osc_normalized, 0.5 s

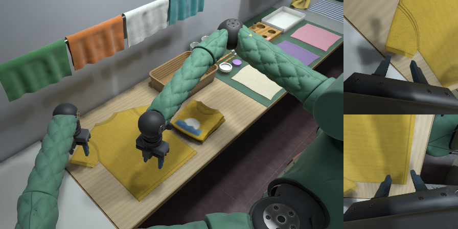R 555 199 117, 0 0 -100, -96 -29 0, 52. L 815 361 84, 0 0 -100, -78 -62 0, 53. Base. Camera 63 620 1027, 48 -51 -71, -71 -70 2

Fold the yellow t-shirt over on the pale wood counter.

[-0.013, 0.485, -0.297, -0.005, 0.001, -0.355, 0.26, 0.081, 0.020, -0.166, -0.003, 0.005, -0.249, 0.24, 0.000, 0.000, 0.000]
